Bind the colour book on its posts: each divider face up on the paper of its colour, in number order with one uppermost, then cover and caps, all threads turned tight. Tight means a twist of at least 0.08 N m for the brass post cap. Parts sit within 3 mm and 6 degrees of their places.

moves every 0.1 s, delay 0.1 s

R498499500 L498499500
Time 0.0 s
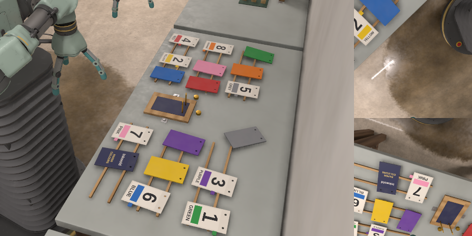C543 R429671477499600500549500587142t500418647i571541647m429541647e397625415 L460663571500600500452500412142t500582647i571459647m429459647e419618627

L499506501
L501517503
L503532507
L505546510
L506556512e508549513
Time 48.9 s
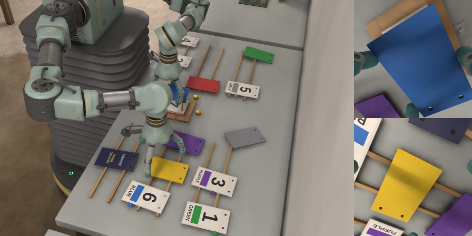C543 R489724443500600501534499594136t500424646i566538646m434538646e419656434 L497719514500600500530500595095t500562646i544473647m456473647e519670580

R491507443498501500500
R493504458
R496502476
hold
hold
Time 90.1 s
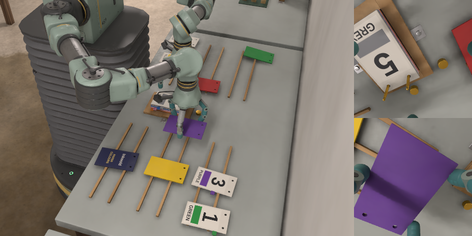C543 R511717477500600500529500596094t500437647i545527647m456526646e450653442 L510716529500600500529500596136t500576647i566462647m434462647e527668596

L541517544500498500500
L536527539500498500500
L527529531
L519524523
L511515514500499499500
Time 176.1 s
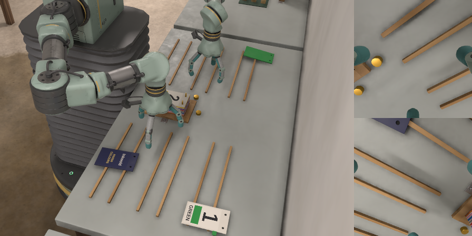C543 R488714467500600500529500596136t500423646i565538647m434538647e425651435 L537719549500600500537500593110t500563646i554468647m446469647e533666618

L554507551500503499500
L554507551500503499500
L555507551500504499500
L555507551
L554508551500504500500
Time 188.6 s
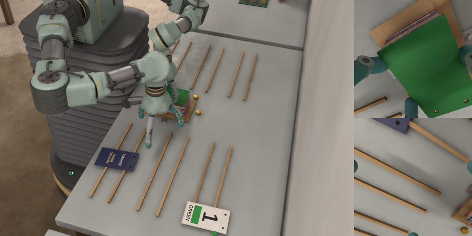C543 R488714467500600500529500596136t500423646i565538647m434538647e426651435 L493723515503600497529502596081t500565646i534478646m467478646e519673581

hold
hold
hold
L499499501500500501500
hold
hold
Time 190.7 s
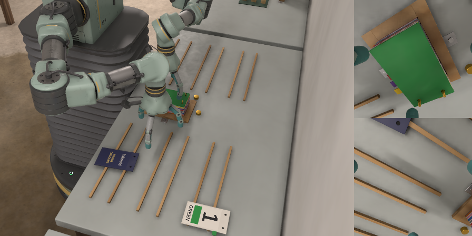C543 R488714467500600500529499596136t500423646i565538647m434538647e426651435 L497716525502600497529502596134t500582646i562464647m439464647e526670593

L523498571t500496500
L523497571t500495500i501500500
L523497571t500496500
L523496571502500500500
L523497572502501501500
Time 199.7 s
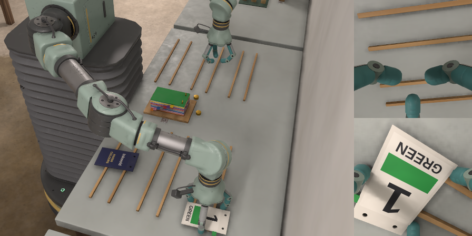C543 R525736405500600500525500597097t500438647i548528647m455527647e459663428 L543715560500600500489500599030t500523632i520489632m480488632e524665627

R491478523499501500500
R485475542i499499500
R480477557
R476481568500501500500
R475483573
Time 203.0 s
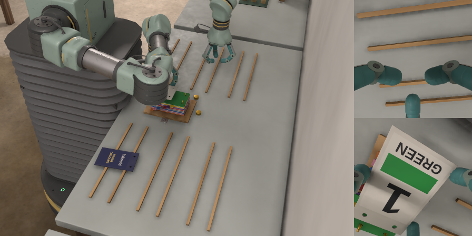C543 R487720526500600500530500595097t500438647i547528647m454527647e485662457 L543715560500600500489500599030t500523632i520489632m480488632e524665627

hold
hold
hold
R512500496500499500500
R525501493
R533501491
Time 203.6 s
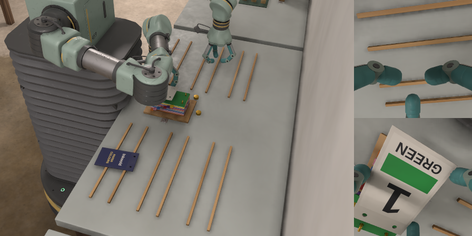C543 R489720526500600500529500596097t500438647i547528647m454527647e484662456 L543715560500600500489500599030t500523632i520489632m480488632e524665627

R531501492501499500500
R521500494
R511500497
R503501498500499500500
R500504499
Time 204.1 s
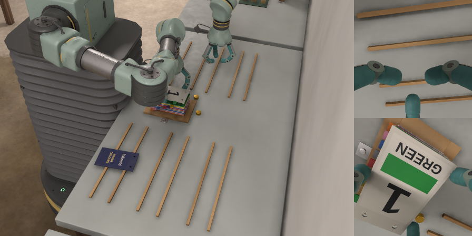C543 R498721523500600501528499596097t500438647i547528647m454527647e483661454 L543715560500600500489500599030t500523632i520489632m480488632e524665627

R499507499
R499509500
R499507500
hold
hold
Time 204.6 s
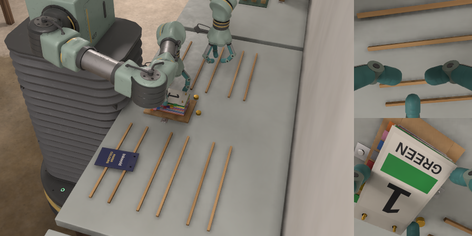C543 R499724523499600500528500596097t500438647i547528647m454527647e483663454 L543715560500600500489500599030t500523632i520489632m480488632e524665627

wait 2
R499498500t500501500i500499500m499500500
R499497500t500501500i500500501m501500500
R499495500t500498500i501501500m499501500
R499492500t500497500i503501500m497501500
R499485500t500496500i504502500m496502500
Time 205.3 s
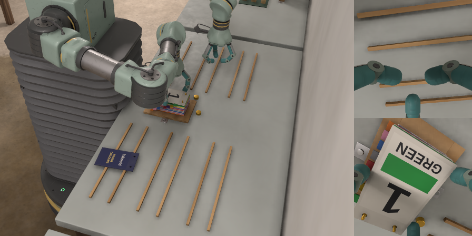C543 R499723523500600500528500596100t500436647i548529647m453528647e483663454 L543715560500600500489500599030t500523632i520489632m480488632e524665627

R497480497t500494500i508504500m490505500
R489480483t500488500i514508500m484509500e491484484
R479484466t500492500i514508500m485509500
R471491450500499500500t500494500
R466498442
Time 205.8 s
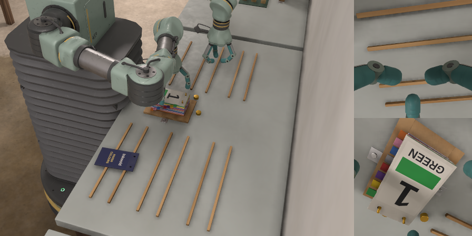C543 R495717518500600500528500596132t500425647i563537647m436537647e481658451 L543715561500600500489500599030t500523632i520489632m480488632e524665627

R466506438500498500500
R467513438500498500500
R470517437499498500500
R473517436499498500500
R476515435499498500500
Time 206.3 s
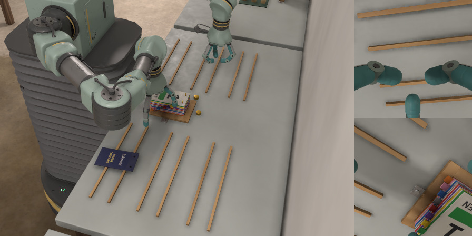C543 R483721494500600501525499597137t500423647i566539647m434538647e462659430 L543715560500600500489500599030t500523632i520489632m480488632e524665627

R477512434499498500500e428497460
R474509435499498500500e426493465
R470507437499498500500
R461507444500498500500
R455506453500498500500
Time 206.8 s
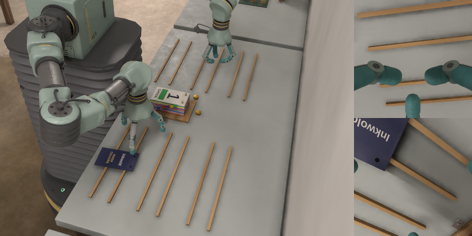C543 R471726466500600500522500597137t500423647i566539647m434538647e427658412 L543715560500600500489500599030t500523632i520489632m480488632e524665627

R457505466500498500500
R465503478
R479502488499499500500
R489500495
hold
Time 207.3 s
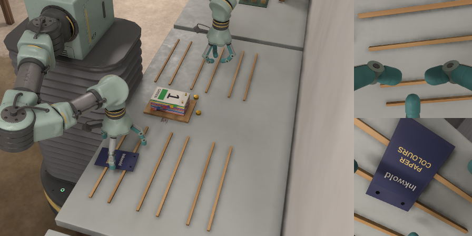C543 R459728457500600500521500598137t500423647i566539647m434538647e408658410 L543715560500600500489500599030t500523632i520489632m480488632e524665627

hold
hold
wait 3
R500499502
hold
R500499502
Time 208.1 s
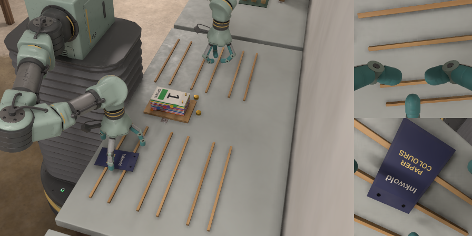C543 R459728457500600500521500598137t500423647i566539647m434538647e408658410 L543715560500600500489500599030t500523632i520489632m480488632e524665627

hold
hold
R500508501t500510500i494496500m506496500
R500517502t500513500i491494500m510494500
R499524502t500511500i491494500m509494500
R500523501t500506499i492495499m509495499
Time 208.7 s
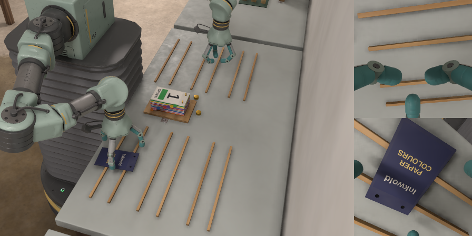C543 R459730457500600500521500598122t500432647i560535647m440535647e408658410 L543715560500600500489500599030t500523632i520489632m480488632e524665627

R499516501t500504500i492495500m503498500
R499509501t500504500i497498500m504498500
R499504501t500501500m501499500
Rt500499501i495497500m508496500
Rt500501501i491495500m510494500
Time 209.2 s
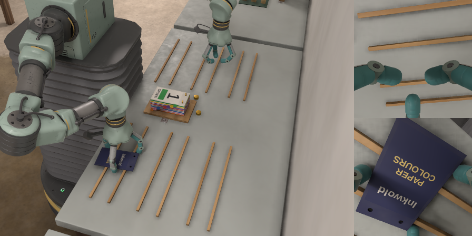C543 R459736457500600500521500598105t500439647i552530647m448530647e409661410 L543715560500600500489500599030t500523632i520489632m480488632e524665627

Rt500504501i490494500m510494500
Rt500506500i491495500m509494500
Rt500507500m510494500
Rt500506500i496497500m508495500
Rt500504500i499497500m506496500
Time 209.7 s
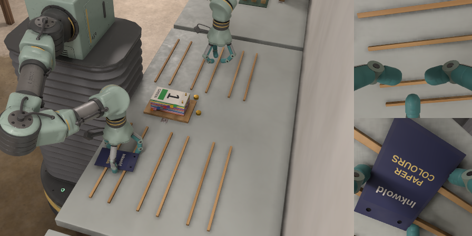C543 R459736457500600500521500598097t500438647i546527647m452527647e410661410 L543715560500600500489500599030t500523632i520489632m480488632e524665627

Rt500503500i500498500m504496500
Rt500502500i501498500
Rt500502500m503497500
Rt500502500i501499500m502498500
R502494502t500502500
R508486506
R518481512t500501500i501499500
R529481520m501499500e543493505
R536485528500501500500
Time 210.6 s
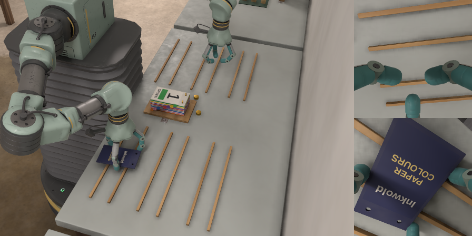C543 R463732460500600500521500598098t500437647i547527647m453527647e415660410 L543715560500600500489500599030t500523632i520489632m480488632e524665627

R538488535500502500500
R533490541
R527490546500502499500
R521488549
R517484550500502499500
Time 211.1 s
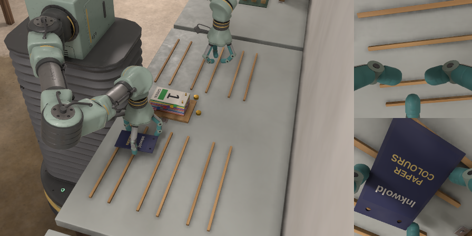C543 R475729473500600500523500597098t500437647i547527647m453527647e434660414 L543715560500600500489500599030t500523632i520489632m480488632e524665627

R515479548500502500500
R515473545
R516472544500502500500
R518473544
R521479545501502500500e545490535
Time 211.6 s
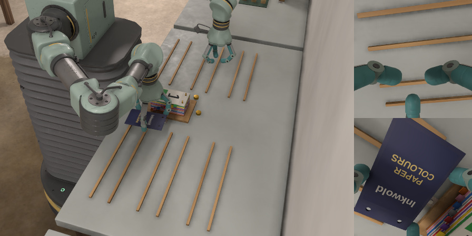C543 R482721490500600499525500597098t500437647i547527647m453527647e455659424 L543715560500600500489500599030t500523632i520489632m480488632e524665627

R524486546501502500500
R527492546501502500500
R528496547500502500500
R528499546500502500500
R528500546
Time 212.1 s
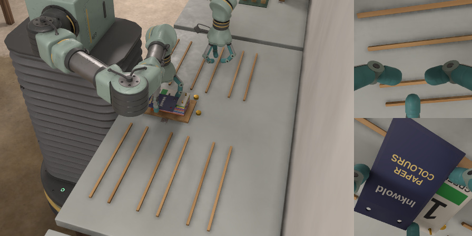C543 R493716508500600500528500596098t500437647i547527647m453527647e472656439 L543715560500600500489500599030t500523632i520489632m480488632e524665627

R525504541
R519508532500501499500
R512510521
hold
R502503504
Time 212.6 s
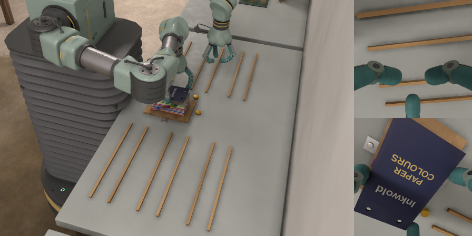C543 R501719522500600499529501596098t500437647i547527647m453527647e483658454 L543715560500600500489500599030t500523632i520489632m480488632e524665627

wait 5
R498499499
hold
hold
hold
R499500499
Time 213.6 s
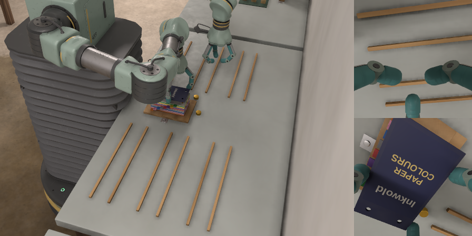C543 R502720522500600500529500596098t500437647i547527647m453527647e484659455 L543715560500600500489500599030t500523632i520489632m480488632e524665627

R500502499501501501500
R500504499
R499505500
R499506500
R498507500
R499506500
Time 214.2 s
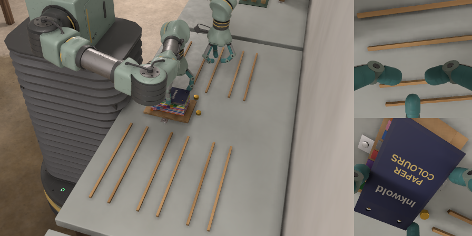C543 R502721522499600501530500595098t500437647i547527647m453527647e483661454 L543715560500600500489500599030t500523632i520489632m480488632e524665627

hold
hold
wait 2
R498498500t500501500
R499497500t500499500m500500501 L498499498
R499494500t500498500i501501500m499501500 L492499490500504500500
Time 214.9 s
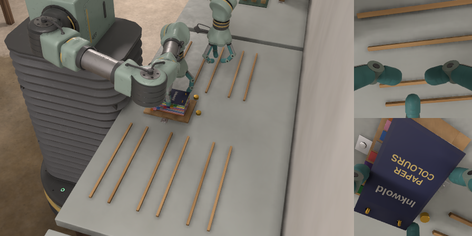C543 R502723522499600501530500595098t500437647i547527647m453527647e483662454 L543715560500600500489500599030t500523632i520489632m480488632e524665627

R499491500t500497500i503502500m497502500 L485500479500509500500
R499486499t500496500i504503500m496502500 L476501466500516500500
R498482496t500493500i510506500m490505500 L470501457500520500500
R495481481t500490500i516509500m484509500 L466501452500522500500
R490483464t500484500i519511500m481511500 L465502451500523499500
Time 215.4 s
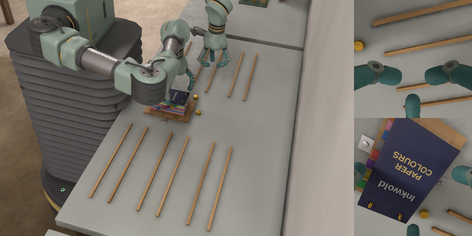C543 R502719522500600501530500595114t500430647i554531647m446531647e483659453 L536716550500600500505500600030t500523632i520489632m480488632e526666617

R486487447t500490500m487508499 L465504451500523499500
R483490438 L468510455500524499500
R483492434 L476524466500523500500
R483493433m499500500 L485538480500523500500
R483493433 L493542492500519500500
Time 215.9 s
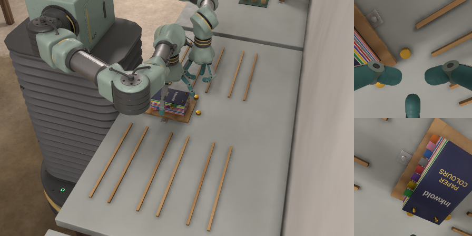C543 R496715501500600501530499595142t500418647i571541647m430541647e467655434 L524720533500600500536500593030t500523632i520489632m480488632e526669603

R483492434 L497536498500515500500
R483492434499500500500e441489459 L498522501500509500500
R483491434e441487465 L499511501
R483491434
R484492437
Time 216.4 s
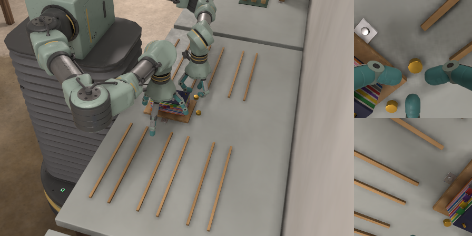C543 R490712475500600501530499595142t500418647i571541647m429541647e444651418 L523731532500600500551499586030t500523632i520489632m480488632e525674602

R486492448
R490493462
R494496478
R497497490
hold
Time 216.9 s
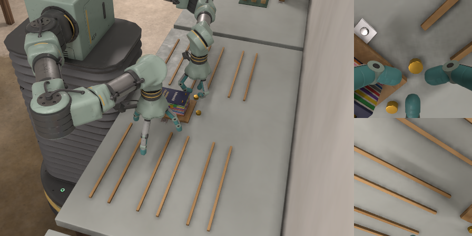C543 R486710458500600501530499595142t500418647i571541647m429541647e431650413 L523732532500600500551499586030t500523632i520489632m480488632e525674602

hold
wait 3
R499499502
R500499503
hold
hold
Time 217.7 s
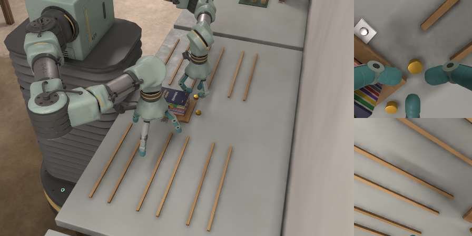C543 R485710457500600501530500595142t500418647i571541647m429541647e430650413 L523732532500600500551499586030t500523632i520489632m480488632e525674602

hold
R499498501
hold
L499500501
L500506503
L500513505
L500518505
L500518504
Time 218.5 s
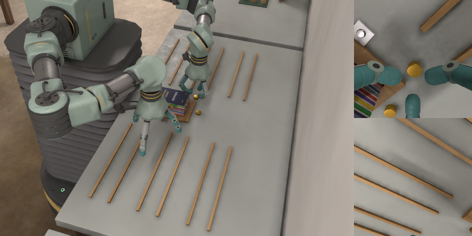C543 R485710457500600501530500595142t500418647i571541647m429541647e430650413 L524734533500600500551499586030t500523632i520489632m480488632e525675602

L499513502
L499507501
hold
hold
hold
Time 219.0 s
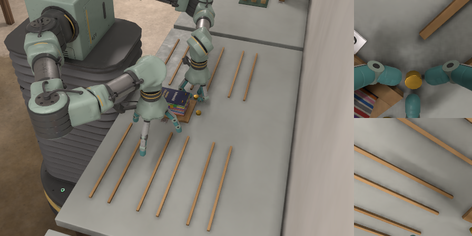C543 R485710457500600501530500595142t500418647i571541647m429541647e430650413 L524739533500600500551499586030t500523632i520489632m480488632e524678603

Lt500496500i497501500m503502500
Lt500495500i496502500m504503500
Lt500495500
Lt500496500i496502500m504502500
Lt500497500i496502500m504502500
Lt500497500i496502500m504502500
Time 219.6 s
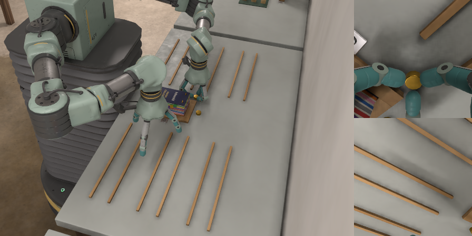C543 R485710457500600501530500595142t500418647i571541647m429541647e430650413 L523739533500600500551499586018t500517633i515492632m485491632e524678603

Lt500496500i496502500m504502500
Lt500501500i501500500m502501500
Lt500499499i498502498m503502498
Lt500498497i495503496m505503496
Lt500498499i497502498m502502498
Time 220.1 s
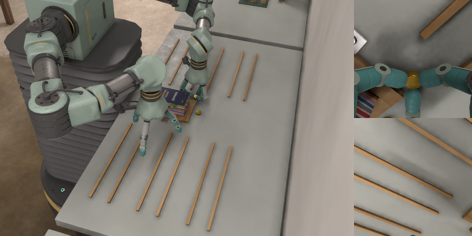C543 R485710457500600501530500595142t500418647i571541647m429541647e430650413 L523738533500600500551499586015t500516633i514492632m487493633e524678603

L499497501
L499493501m502501499
L498484500
L497475498499498500500
L495468495499492500500
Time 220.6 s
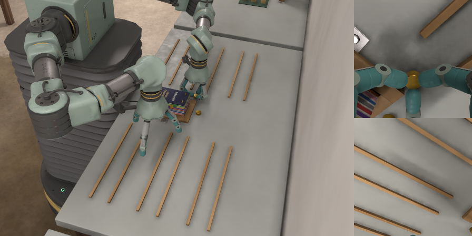C543 R485710457500600501530500595142t500418647i571541647m429541647e430650413 L523736533500600501551499586014t500516633i513493632m487493632e525677603

L494465493499486500500
L493464492500481500500
L492465492500478500500t500498498i497502498
L490466490500477500500m503501498
L488469487500477500500
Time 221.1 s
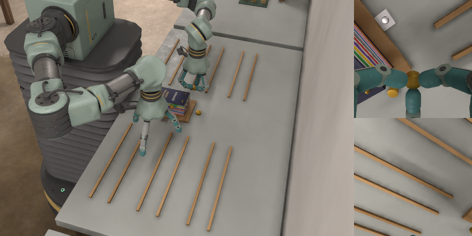C543 R485710457500600501530500595142t500418647i571541647m429541647e430650413 L521722529500600500529500596014t500516632i513492632m487493632e526670599

L485474483500477500500
L482481480500478500500i496502498
L481487479500480500500
L483493480500483500500
L488496486500488500500
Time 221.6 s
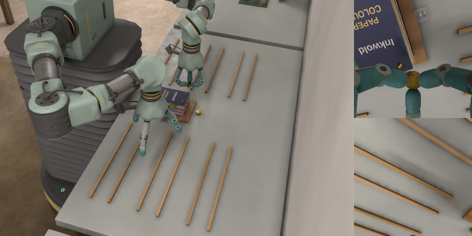C543 R485710457500600501530500595142t500418647i571541647m429541647e430650413 L514715522500600500501500600014t500516632i513492632m487493632e525668590

L493498493
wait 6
L500499501
hold
hold
hold
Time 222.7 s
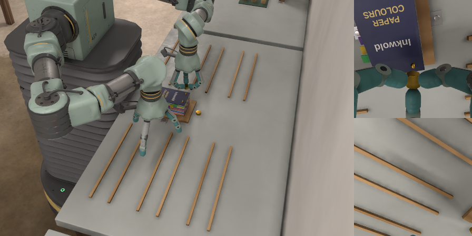C543 R485710457500600501530500595142t500418647i571541647m429541647e430650413 L513715520500600500495500600014t500516632i513492632m487493632e525669588

L499507501
L499514501
L499517501
L500514501
L500509501t500498499i495503497
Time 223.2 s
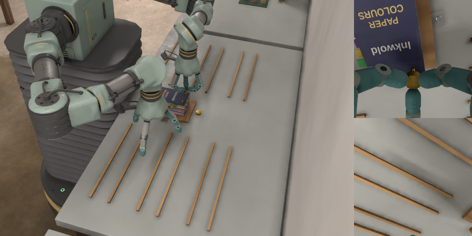C543 R485710457500600501530500595142t500418647i571541647m429541647e430650413 L513719520500600500495500600014t500516632i513492632m487493632e524671588

L500506501
L499504502
L499504502
hold
hold
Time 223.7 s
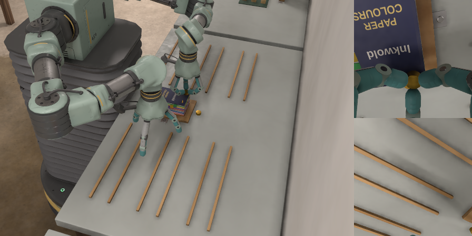C543 R485710457500600501530500595142t500418647i571541647m429541647e430650413 L513722520500600500495500600014t500516632i513493632m487493632e524673588

hold
L500500501500523500500
L500500501500546500500
L500500501500566500500
L500500501500574500500
L500500501499577500500
